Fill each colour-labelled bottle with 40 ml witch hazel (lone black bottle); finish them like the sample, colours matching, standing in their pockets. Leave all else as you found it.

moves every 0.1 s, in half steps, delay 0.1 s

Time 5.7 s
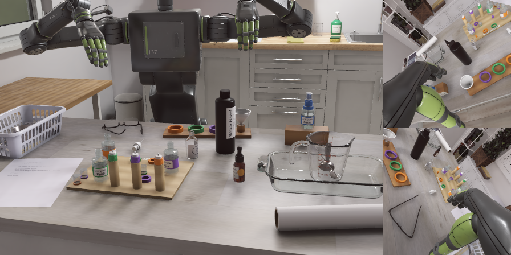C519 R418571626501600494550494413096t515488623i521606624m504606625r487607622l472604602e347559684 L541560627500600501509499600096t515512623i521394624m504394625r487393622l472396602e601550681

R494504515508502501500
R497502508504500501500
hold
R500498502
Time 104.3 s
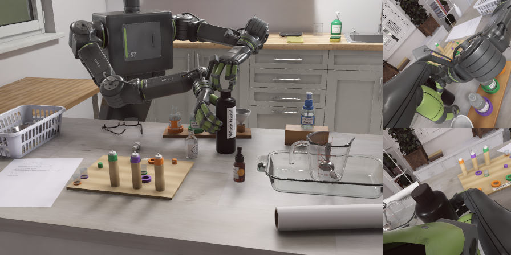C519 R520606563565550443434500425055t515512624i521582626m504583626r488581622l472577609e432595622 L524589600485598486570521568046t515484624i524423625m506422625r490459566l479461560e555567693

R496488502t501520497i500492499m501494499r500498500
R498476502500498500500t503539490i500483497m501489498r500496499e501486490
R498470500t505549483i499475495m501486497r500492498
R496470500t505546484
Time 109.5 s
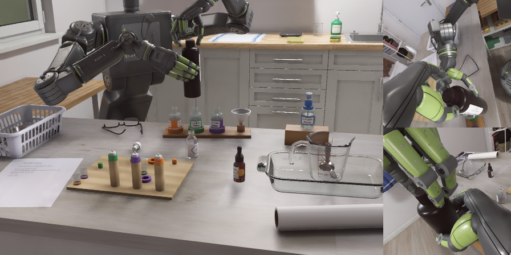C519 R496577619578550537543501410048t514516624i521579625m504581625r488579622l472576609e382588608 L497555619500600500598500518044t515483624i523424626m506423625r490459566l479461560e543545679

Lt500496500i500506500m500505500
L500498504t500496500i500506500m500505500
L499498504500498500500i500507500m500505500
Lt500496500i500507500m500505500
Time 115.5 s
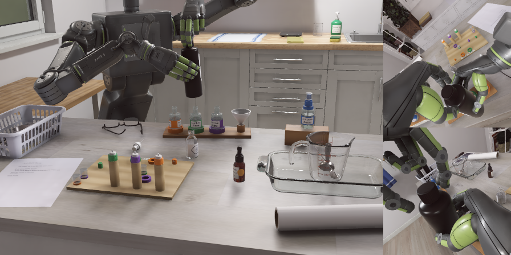C519 R497577619578550537543501410048t515516624i521579625m504580625r488577621l472576609e382588608 L497555620500600501528499596046t515484624i524423625m506422625r490459566l479460559e551523699

L500500502500604500500
L498498502500602500500
L498498502500588500500
L496500502500568500500e466512454
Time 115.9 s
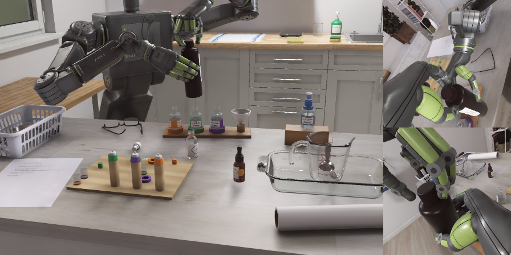C519 R497577619578550537543501410048t515516624i521579625m504580625r488577621l472576609e382588608 L497555619500600500587500549046t515484624i524423625m506422625r490459566l479460559e550535690

L499500504500540500500
hold
hold
hold
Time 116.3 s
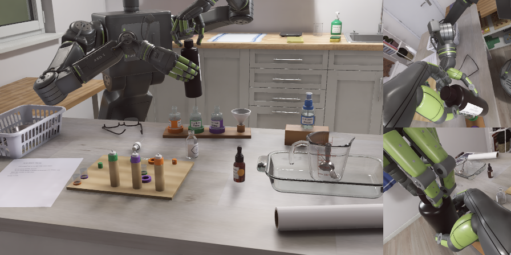C519 R496577618578550537543501410048t515516624i521579625m504580625r488577621l472576609e382588608 L497555619500600500598500518046t515484624i524423625m506422625r490459566l479460559e545536683

L494496499t500496500i500505500m500505500
L490496497
L492498499500498498500t500496500i500505500m500505500
Lt500496500i500504500m500505500
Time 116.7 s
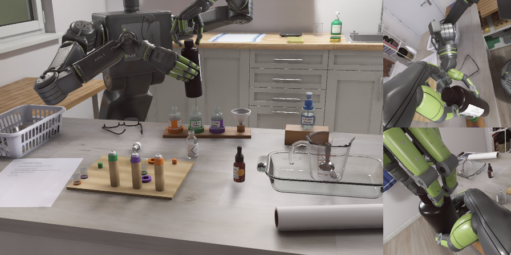C519 R496577619578550537543501410048t515516624i521579625m504580625r488577621l472576609e382588608 L496555619500600501598500518040t515481624i524426625m506426625r490459566l479460559e545536683

L499498504500498500500i500504500m500505500
L500498504500496500500t500497500i500504500m500505500
L500498502498488500500t500497500i500504500m500505500
L500498502498474500500t500496500i500504500m500505500
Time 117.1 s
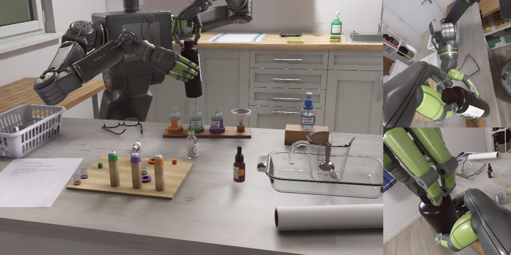C519 R496577619578550537543501410048t515516624i521579625m504580625r488577621l472576609e382588608 L496555619501600501598499520032t515478624i524431625m506432625r490459566l479460559e545536683

L500498504500454500500t500501500i500504500m500505500
L500496504500434500500i500504500m500503500e528480545
L499496504498416500500i500505500m500500499
L499496504498406500500i500505500
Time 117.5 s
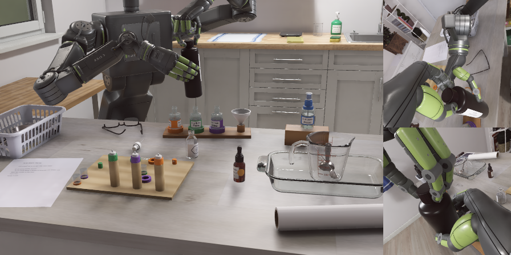C519 R496577618578550537543501410048t515516624i521579625m504580625r488577621l472576609e382588608 L496555619501600501586499551027t514478624i524436625m506436626r490459566l479460559e549534689

L499496504498402502500i500505500e503444542
L498498502500400502500i500505500
L498498500500400500500t500495500i499501500m500502500r500500499
L496498500500400500500t501490499i499502499m500505499r500500497l500500498
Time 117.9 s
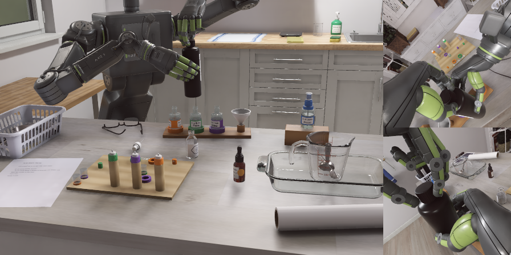C519 R497576619578550537543501410048t516516624i521580626m504580625r488577621l472576609e382588608 L496555619500600501531499595025t515478624i524442625m506434625r490459566l479460559e550522699

L496496500498402500500t501485497i499504498m500507498e442434487
L498498502498400500500r500500497l501500497
Rt503547481i499472493r501493500 L499496504498400500500t501489497i499505498m499511496r500500497
L498496502498400500500m499512496r500500497l501499498e417458460
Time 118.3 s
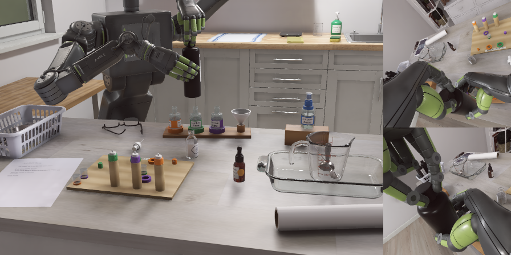C519 R497577619578551537543501410048t516516624i521579626m504580625r488577621l472576609e382588608 L496555619500600501467499594017t515471624i523444624m507434626r490460564l479460557e539508696

L498498502500402500500i499504499r500500497l500500498
L499498504500404502500r500500497l500500498
L499498504500414502500t500489497l500500498e428496458
L497498504500432502500t499489497r500499497l500499498
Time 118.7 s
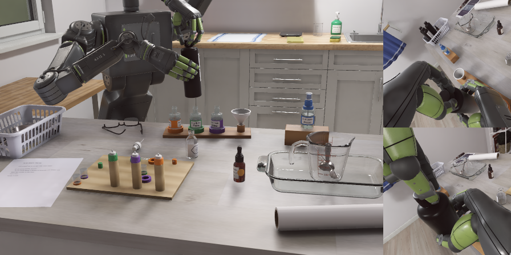C519 R496576619578550537543500410048t512515624i522578626m504580625r488578621l472576609e382588608 L496555618500600499408500539016t516471624i523446624m506435625r490460560l479460554e521502687

Rt508549481i498475493 L497498506500460502500
hold
Li500502499r500499499l500499499
Rt510549481i499475494
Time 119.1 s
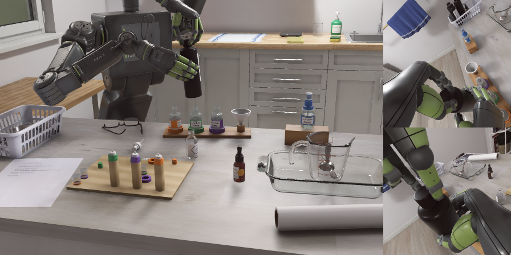C519 R496576619578550537543500410048t511515624i521577625m504580625r488579621l472576609e382588608 L496555618501600499400501507016t516472624i523446624m506435625r490459557l479459552e514502683

L500498504500500500500
Lt498489497r499499499l500500499
hold
hold
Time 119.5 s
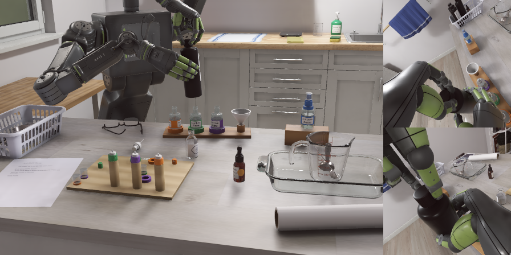C519 R496576619578550537543500410048t513515624i522578625m504580625r488578621l472576609e382588608 L496555618503600499400503507016t516472624i523446624m506436625r490458557l478458551e513502683

Rt510549481 L497498504501502506500t498490497m500509497
L495500505503504506500t499496499i500501500m500504499
L495500507503504506500t500501500i500499500m500499500
L495500507502510504500t500503500i500497500m500497500
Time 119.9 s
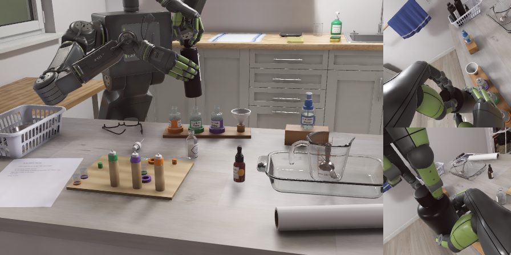C519 R496576619578550537543500410048t514515624i522577625m504579625r488577621l472576609e382588608 L496555618502600499400502507017t516472624i523446624m507435625r490457556l478458551e513502683

L495500507502536504500t500505500i500495500m500496500
L497500506502564504500t499514500i501480500m499488499r500501504l501502502
L499498506502584502500t499509500i500477500m499487499l501502505
L501498506502598502500i500478499m499488499r501503504l500501504e582514546
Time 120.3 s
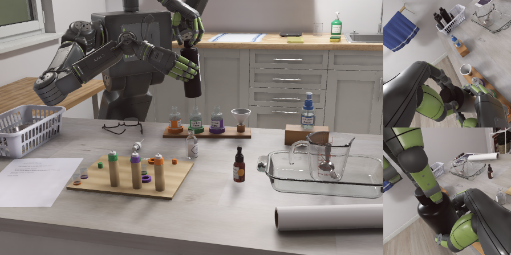C519 R496577619578550537543500410048t515515624i522578625m504579625r488577621l472576609e382588608 L495555618501600500403501525026t516476624i524440625m507431626r490457556l478459551e519502686

R500496502502500500500 L500498504500604502500i499491500m500498500r500501505l500501503
Rt502548481i499473493r501494500 L499498504500604502500i500501500m500503500r500501505l500500502
L499498504502604502500i500506501r500499503e581554534
L500498502500604502500r500500502l501500502
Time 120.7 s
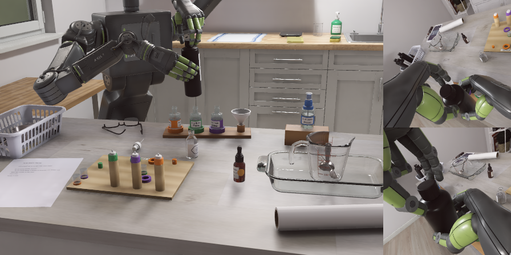C519 R496576618578550537543501410048t520516624i521579625m503579625r488575622l472576609e382588608 L495555619500600501453500588050t515484624i524418625m506420625r490460563l478461556e537508695

L500498502500602502500r500500502
Rt500548481r501493499 L502498502500602502500l500500502
L500498502500602502500l500500502e526566485
L500500502500602500500
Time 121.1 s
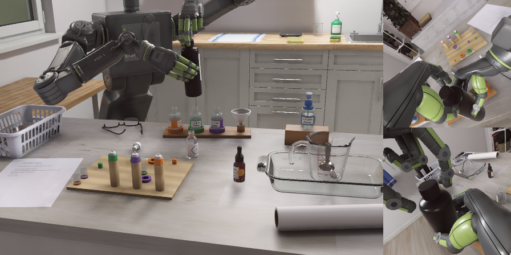C519 R496577618578550537543501410048t520516624i520579625m503579625r488575622l472576609e382588608 L496555619500600501519499598046t515484624i524423625m506422625r490460566l479461558e550522698

L498498502500604500500
L498498502500602500500
Rt500548481 L498500502500588500500e467526446
L498500502500568500500
